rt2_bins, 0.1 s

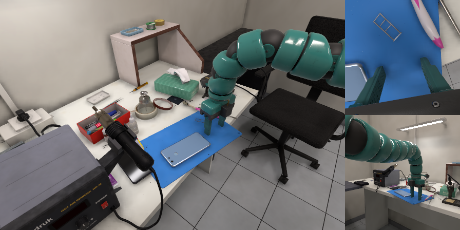R 545 273 15, 0 0 -100, 53 -85 0, 59. Camera 75 454 472, 77 -6 -64, -9 -100 -2

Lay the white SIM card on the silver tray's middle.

0 130 126 128 126 128 129 117
